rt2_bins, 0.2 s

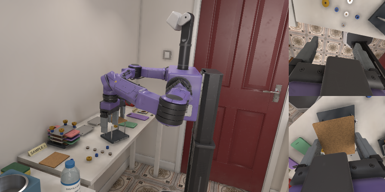R 399 114 121, 0 0 -100, 59 80 0, 86. L 370 330 167, 0 0 -100, -22 -98 0, 90. Base. Camera 123 1192 566, 11 -96 -27, -99 -13 6

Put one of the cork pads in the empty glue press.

0 128 128 118 128 128 128 35 128 128 128 128 128 128 11 128 128 128
